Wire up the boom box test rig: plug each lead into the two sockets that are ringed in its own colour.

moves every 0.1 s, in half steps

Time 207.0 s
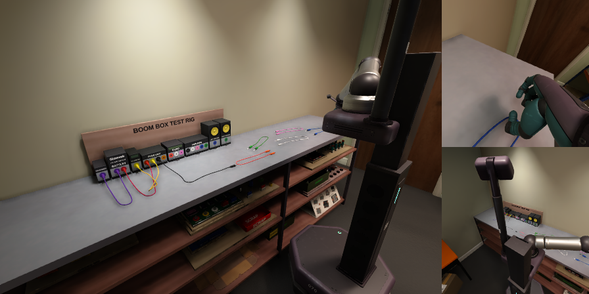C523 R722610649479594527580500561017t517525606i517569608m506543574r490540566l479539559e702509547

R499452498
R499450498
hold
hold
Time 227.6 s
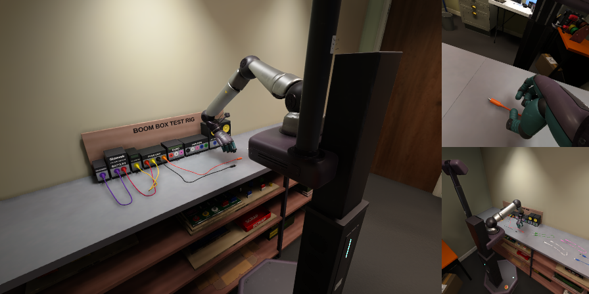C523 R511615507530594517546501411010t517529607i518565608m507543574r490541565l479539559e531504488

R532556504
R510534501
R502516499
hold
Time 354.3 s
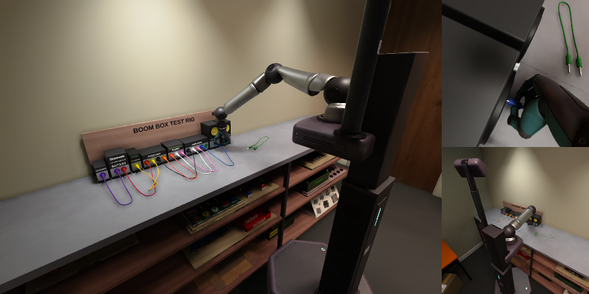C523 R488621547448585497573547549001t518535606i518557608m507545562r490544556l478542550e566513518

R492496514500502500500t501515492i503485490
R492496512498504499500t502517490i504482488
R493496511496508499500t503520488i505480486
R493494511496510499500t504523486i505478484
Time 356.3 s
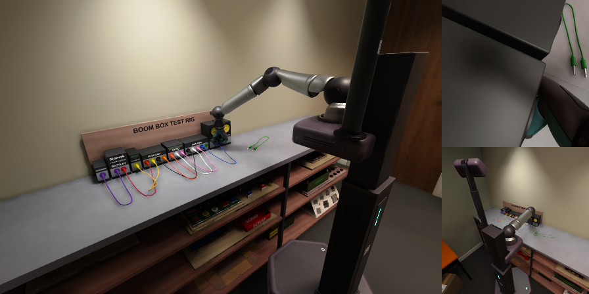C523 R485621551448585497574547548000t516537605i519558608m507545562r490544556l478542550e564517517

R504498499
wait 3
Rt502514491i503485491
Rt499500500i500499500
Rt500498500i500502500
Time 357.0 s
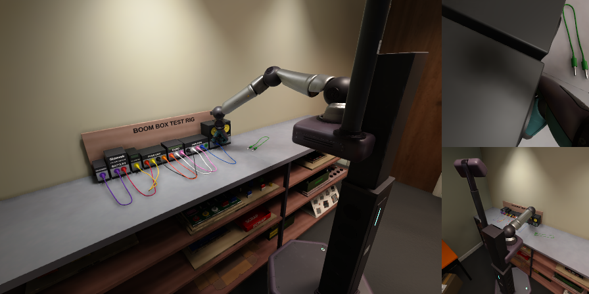C523 R485621551448585497574547549001t516535605i518558608m507545562r490544556l478542550e564516517

Rt500496500i500504500
Rt501495500i500505499m500499503r500499502l500499501
Rt501494500i499505499m500498507r500497504l501498505
Rt501498501i499503500m500499508r500497506l500499504
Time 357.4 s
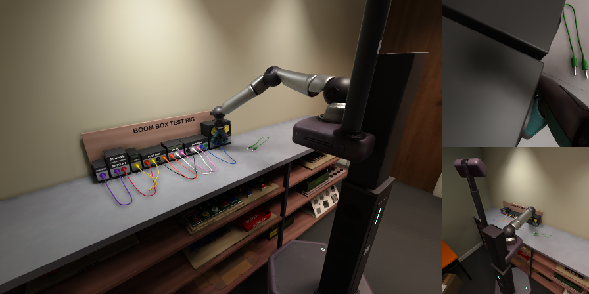C523 R485621551448585497573547549009t516530606i518564607m507544565r490542557l478541552e564516517

Rm500499507r500497504l501498506
R505498495501500502500m499500505r500500505
R511496489505500503500i500499500r500500504l501499504
R518496480507500506500m500500502
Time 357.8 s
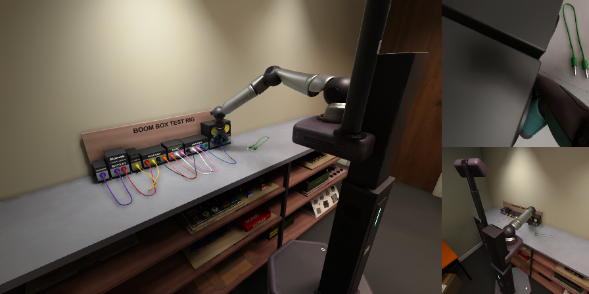C523 R486621551447585498573547550009t517530607i517565608m506543573r490540564l479539558e565515517

R521496475509500506500r500500502e503464495
R518496478509500506500
R512498485
hold
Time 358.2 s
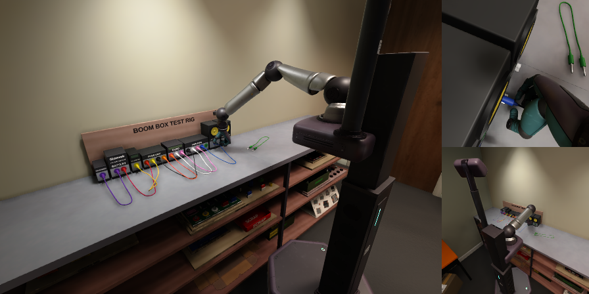C523 R488621547444583502571547552009t517530607i518564608m507543574r490540566l479539559e565510517

hold
hold
R508488502i500501500
R516476502500498500500
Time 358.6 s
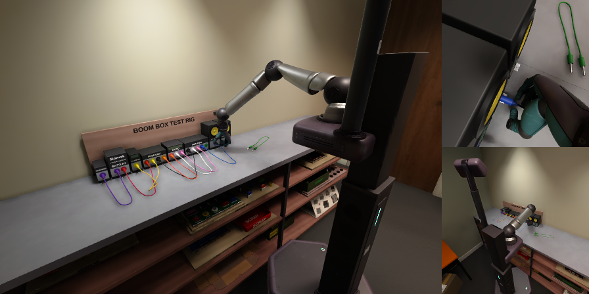C523 R489620547444583502571547552009t517530607i518564608m507543574r490540566l479539559e566509517

R532454496503484497500
R545440487506468493500
R560434477509444490500
R567440473514428487500
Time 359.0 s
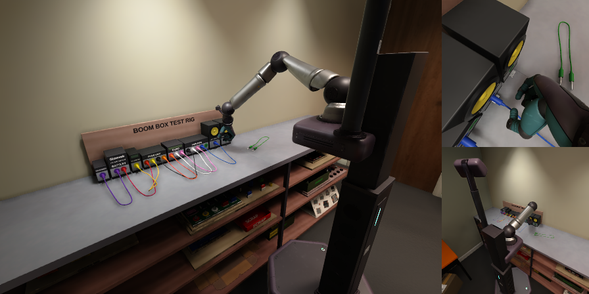C523 R496611545448585494561542567009t517530607i518565608m507543574r490540566l479539559e572499517

R577452482518416488500
R583466498520414489500
R593478517521412491500
R597486530522412494500
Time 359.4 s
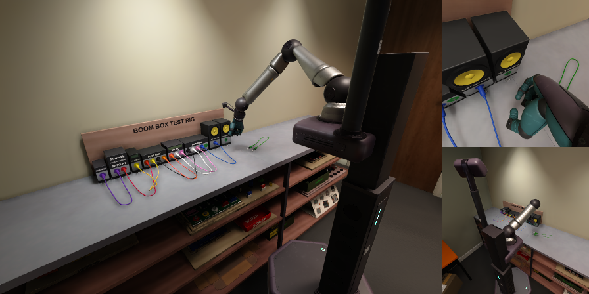C523 R510605544460590481522530593009t517530607i518565608m507543574r490540566l479539559e585488517

R598494537523412498500
R597500539522412502500
R598510537522412504500
R598516537521412506500
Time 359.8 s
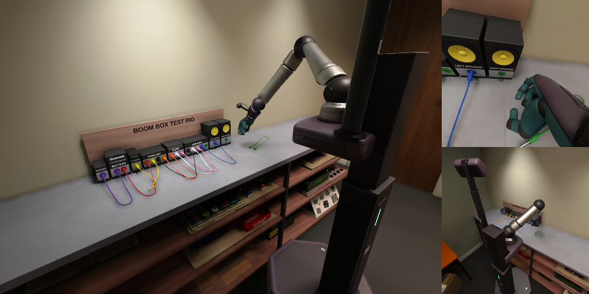C523 R527606551472593475472517594009t517530607i518565608m507543574r490540566l479539559e600484519

R596524536520412510500
R591530537520414512500
R586546534517420513500e600574529
R575558529513430514500e573584528
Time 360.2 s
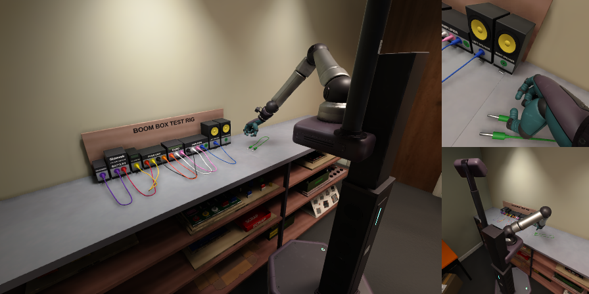C523 R542612557479594473429504571009t517530607i518565608m507543574r490540566l479539559e619492524

R551564518508452510500
R527556509
R508536500
hold
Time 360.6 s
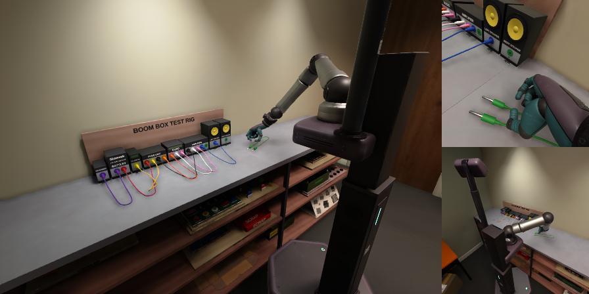C523 R547621559480594472419500559009t517530607i518565608m507543574r490540566l479539559e625503527

R501504498
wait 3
R499498498
R497498497
hold
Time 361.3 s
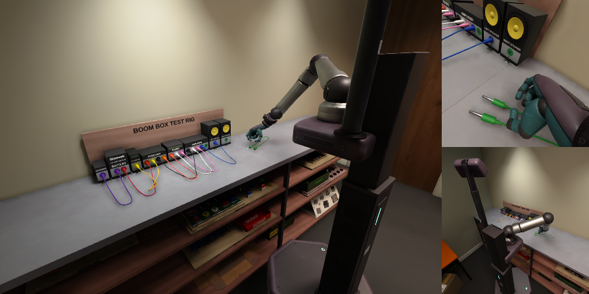C523 R547621559480594472419500559009t517530607i518565608m507543574r490540566l479539559e625504527

hold
hold
hold
R483496495t499489501i498511500
R465494493t497482509i497521512
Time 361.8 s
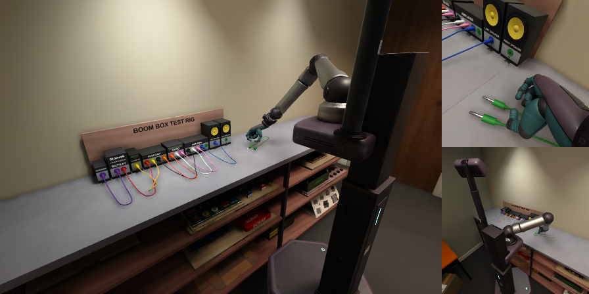C523 R546621559480594472419500559013t517528607i517567608m507543574r490540566l479539559e625504527

R449492488502502501500t498479515i498520516
R449492488t499483514
R463494490i500505505
Ri500502501
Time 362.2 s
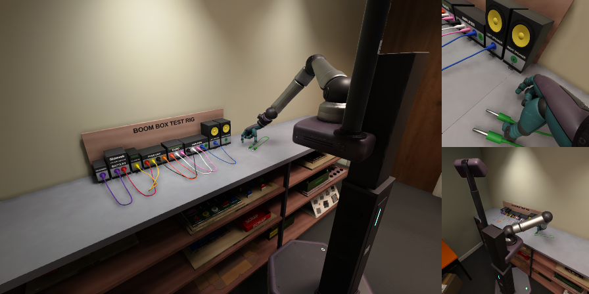C523 R538620557479594473420500560046t515505623i515588624m507543574r490540566l479539559e620504528

hold
hold
hold
hold
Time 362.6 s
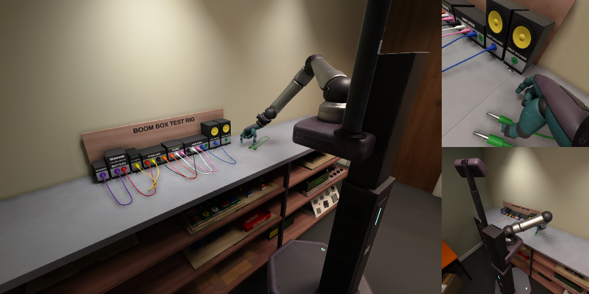C523 R537620557479594473420500560047t515504623i515589624m507543574r490540566l479539559e620504528

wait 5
R501502498
R501506498
R501514498
R501520498
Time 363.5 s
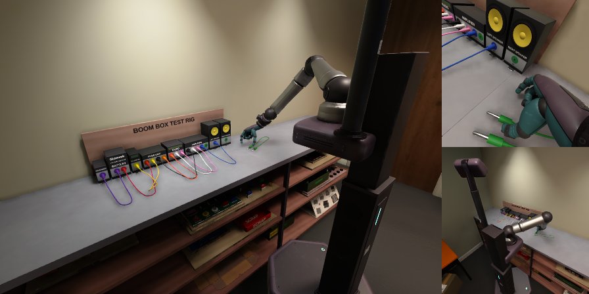C523 R537621557479594473420500560047t515504623i515589624m507543574r490540566l479539559e620505528

R501524498
R503522497
R513516489
R526508480
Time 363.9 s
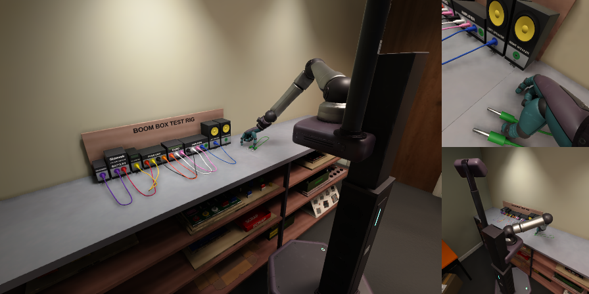C523 R538625556479594473420500560047t515505623i515589624m507543574r490540566l479539559e621509529

R534502474t499500500
R536500473t498499500
R529488479t497499500
R518476486t499498500
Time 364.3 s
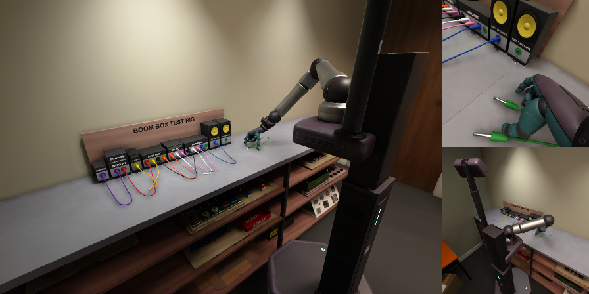C523 R544624553479594473420500560047t514505623i515589624m507543574r490540566l479539559e627509528

R506468493
R501470496
Rt501500500
hold
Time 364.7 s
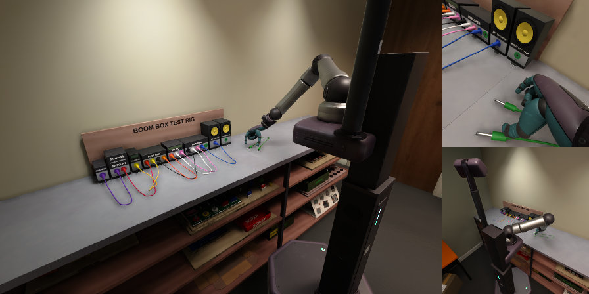C523 R544620552479594473420500560047t515504623i515589624m507543574r490540566l479539559e628504527

R500496500
hold
hold
hold
R506500508t501505495i501491488
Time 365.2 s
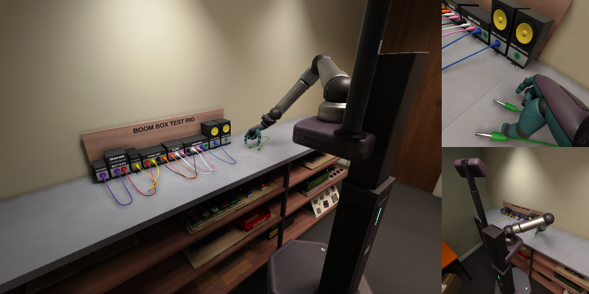C523 R544620552479594473420500560047t515504623i515589624m507543574r490540566l479539559e628504527

R512500518t501510487i501488483
R516500527t501511484i501490485
R517500529t500510488i501491494
R519500530t500510494i501490499
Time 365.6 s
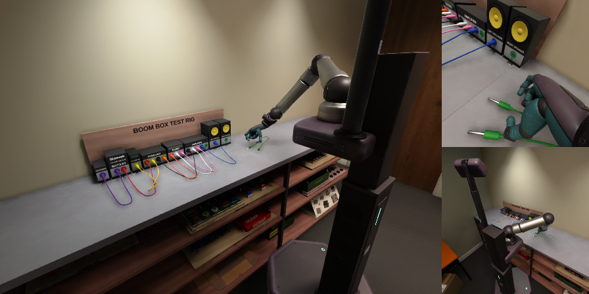C523 R546620556479594473420500560028t516516608i516575608m507543574r490540566l479539559e627504527

R517500527t501510498i501489500
R511500520t502510499i501495500
Rt500502500i500499500
Rt499497499i500498499m500500499r500500499l500500499
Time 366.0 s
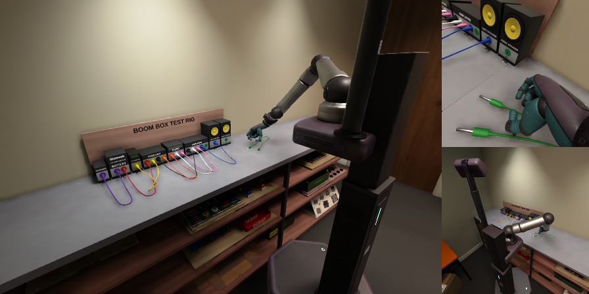C523 R548620560479594473420500560012t517527606i517566608m507543574r490540566l479539559e626504527

Rt500499500i500498500m500500501r500500501l500500501
Rt501502500
Rr500500501l500500501
Rt500501500i500499500
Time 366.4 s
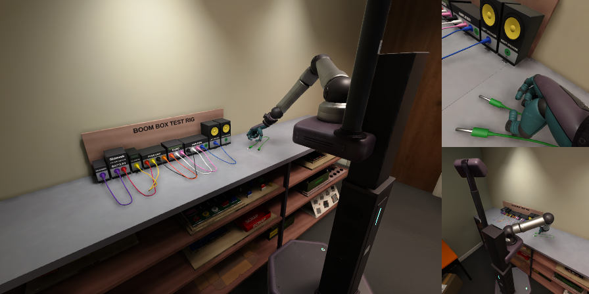C523 R548620560479594473420500560012t518527606i518564608m507543575r490540566l478539560e626504527

Rt500502499i501497499m500500498r500500498l500500498
Rt500501500i500499500m500501500r500500499l501500499
Rt500502500i500501500
Rr500500501
hold
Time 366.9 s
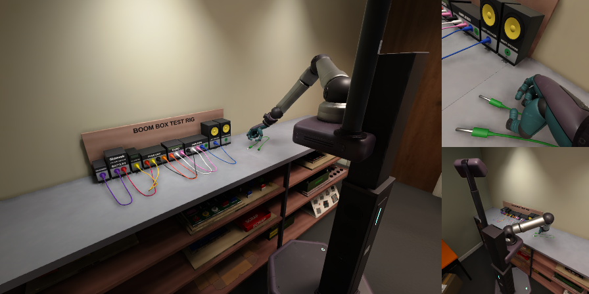C523 R548620560479594473420500560010t517529606i518564608m507544574r490540566l479539559e626504527

R495504488
R481514472
R470526457
R468534456
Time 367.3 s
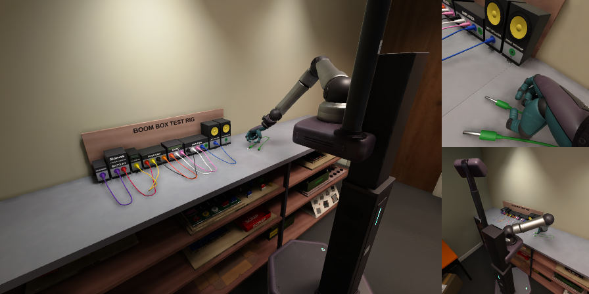C523 R545623556479594473420500560010t517530606i518565608m507544574r490540566l479539559e627506528

R476538465
R487538480
R494530490
R499518496
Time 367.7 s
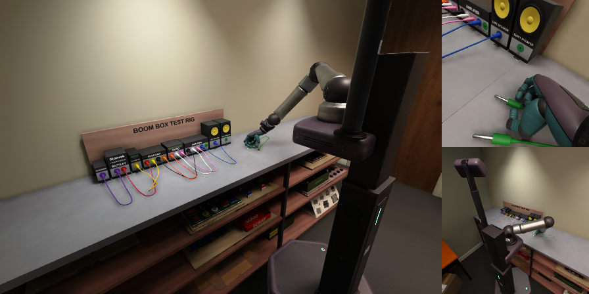C523 R542629553479594473420500560010t517530606i518565608m507544574r490540566l479539559e627513529

hold
hold
hold
Rt500504501i500495501
hold
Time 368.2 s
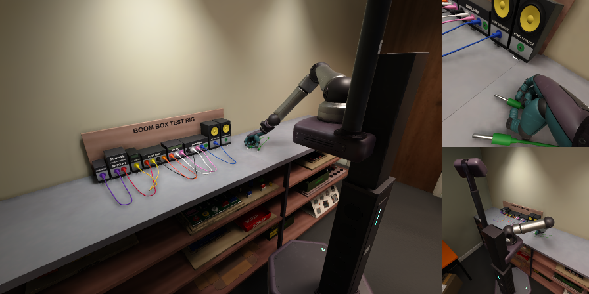C523 R542629553479594473420500560007t518531606i518563608m507544574r490540566l479539559e627514529

R501502498
Rt500503500i501495500
Ri501494500
Rt499498499i500499499
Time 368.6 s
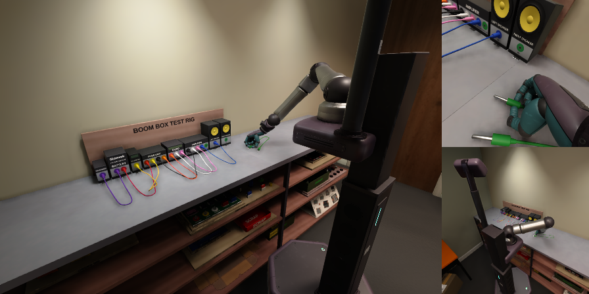C523 R542629553479594473420499560003t518533607i518558609m507544574r490540566l479539559e627514529

Rt499500498i500498498m500499499r500500499
Rt500504498i501496497m500500497r500500497l500500498
Rt501505498i501495498
Rt501505498i501495498m500500497r500500497l501500497
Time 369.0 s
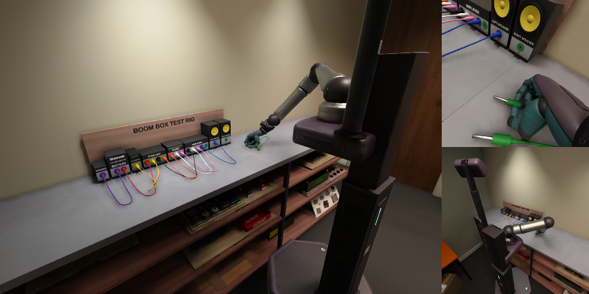C523 R542630553479594473420500560002t518534605i519558607m507544572r490540563l479539557e627514529

Rt501505498i501494498m500500497r500500497
Rm500500497r500500497l501501497
Rm500500497r500500497
hold
R501500496t500508497i501492496m500500497r500501498l500500498
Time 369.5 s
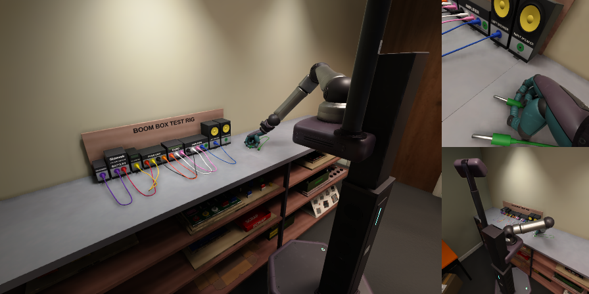C523 R542630553479594473420499560002t518534605i519558607m507544568r490540560l479540554e628514529

R501492496t501517491i503484490m500500497l500501499
R501480496498502499500t503525483i505476482
R499458498499510498500m500501498r499501499l500501499
R495442497495522495500t503522486i505480486m500501497r499501498l500500498
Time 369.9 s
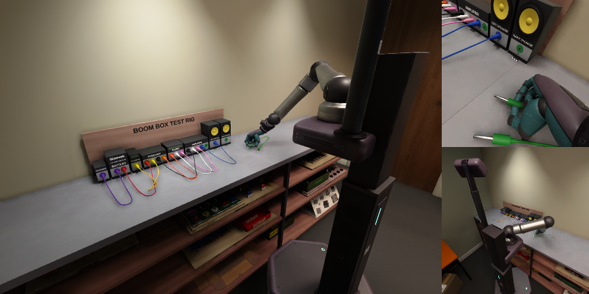C523 R542627553479594473421500561001t518535605i519557607m507544565r490541558l479541553e627511529

R487436494492544492500t502518490i503483490r500501497l500500498
R480442488487564488500t501514493i502487493m500501497l500501498e479438486
R476450487485576488500t501513493m500501499r500501499e480454488
R475458485482582489500t502516490i502484490r499502499e473466493
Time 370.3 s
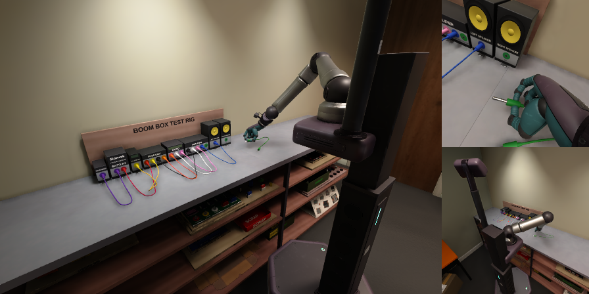C523 R539617552476593474444509582001t517535606i522557608m507546561r490542556l478542550e625501526

R477462485480584490500t503519488i500482488m500500501e466472495
R475466487479584494500t504521486i501480485
R473470486478584496500t504524484i504478483m500499501
R473476486478584498500t505526482i506476482
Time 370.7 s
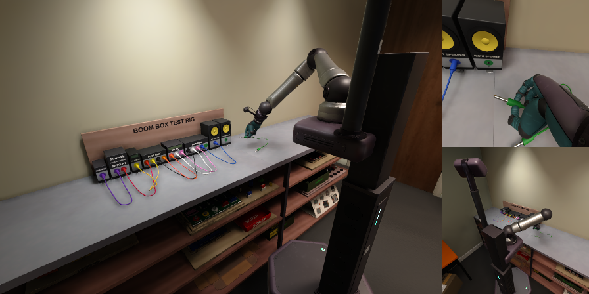C523 R535611550467591476489521597001t517536605i519557607m507546562r490543555l478542550e619497526

R469482483477584500500t505527481i506475481l500500501
R469486485479584503500e451512505
R465494484479584507500
R463504484481584509500t505524483i506477483
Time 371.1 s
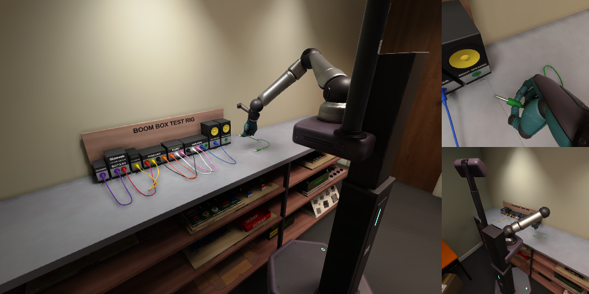C523 R529609548456588484536534587000t517536605i519557607m507545563r490543555l478542551e611498526

R456518486480584511500t505526481i506475481
R450528493482580512500t505525482i506476482
R447544506487562511500t504521486i505479486m500501499l500500499
R448554517494540509500t503517490i504482489m500501498r500501498l500501498
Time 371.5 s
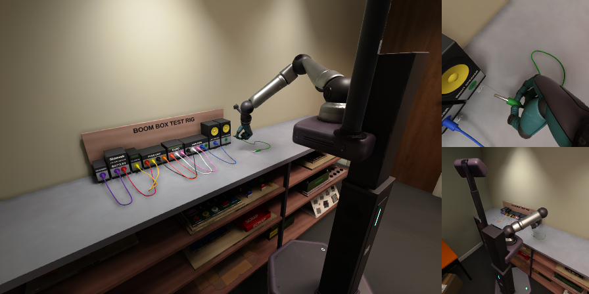C523 R520613547446584498567545559000t519536605i519557607m507545562r490543555l478542551e601505528

R456552523497520503500t502513493i503486492
R468542520499508502500t501512494i502487493r500501500l501500500
R482524514i503487492m500500501r500500501
hold
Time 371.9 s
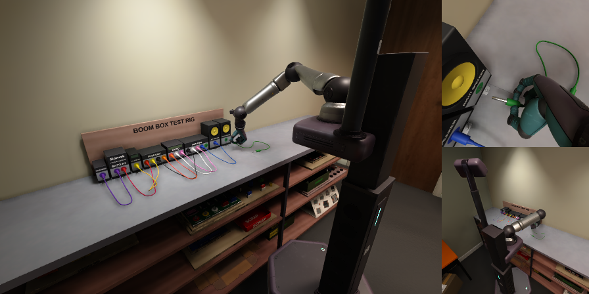C523 R513621551444583501571547552002t518535606i522557608m507546561r490544555l478543550e594513529

hold
R502498499
hold
hold
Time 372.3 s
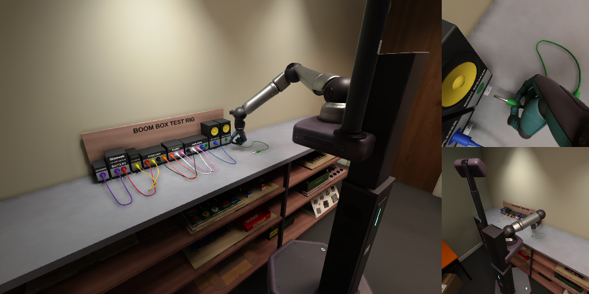C523 R513621551444583502571547552002t518535606i518557608m507546562r490544555l478543550e594513529

hold
hold
R502498499
hold
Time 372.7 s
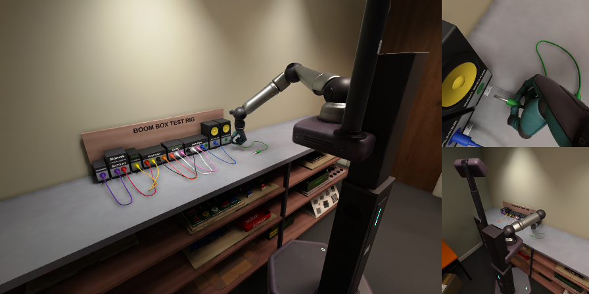C523 R513621551444583502571547552002t518535606i518557608m507546562r490544555l478543550e594513529

hold
hold
hold
hold
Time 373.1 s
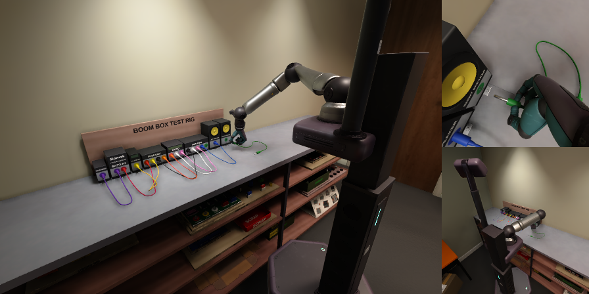C523 R513621551444583502571547552002t518535606i518557608m507546562r490544555l478543550e594513529

hold
hold
hold
hold
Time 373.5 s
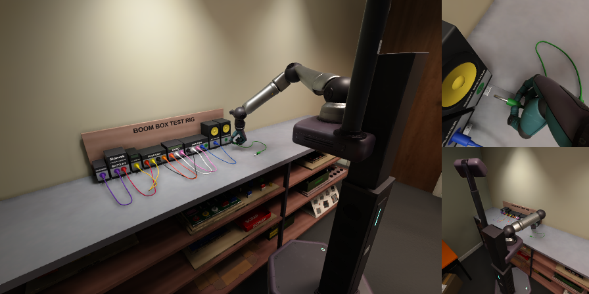C523 R513621551444583502571547552002t518535606i518557608m507546562r490544555l478543550e594513529

hold
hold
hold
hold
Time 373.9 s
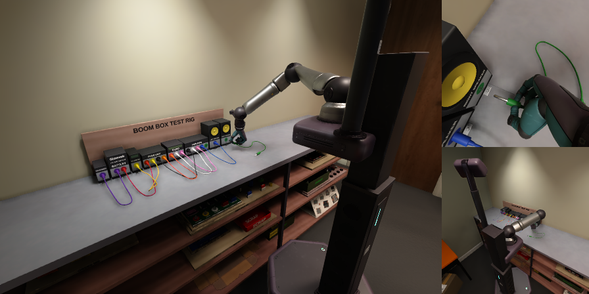C523 R513621551444583502571547552002t518535606i518557608m507546562r490544555l478543550e594513529

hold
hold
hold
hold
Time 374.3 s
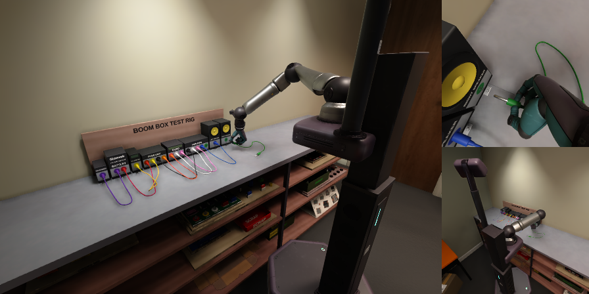C523 R513621551444583502571547552002t518535606i518557608m507546562r490544555l478543550e594513529

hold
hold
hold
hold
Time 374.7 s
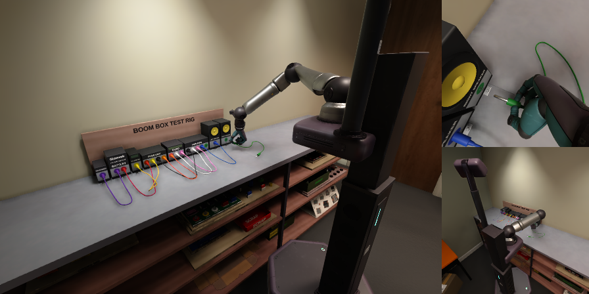C523 R513621551444583502571547552002t518535606i518557608m507546562r490544555l478543550e594513529

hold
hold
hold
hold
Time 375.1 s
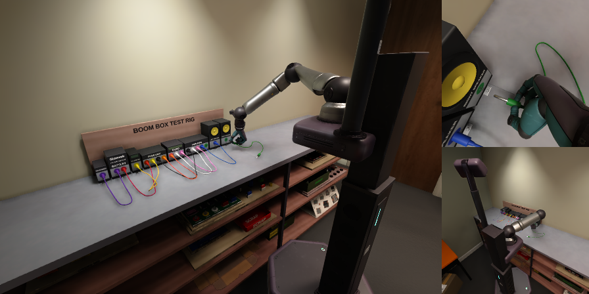C523 R513621551444583502571547552002t518535606i518557608m507546562r490544555l478543550e594513529

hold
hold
R495498511496502499500
R485498523495504497500
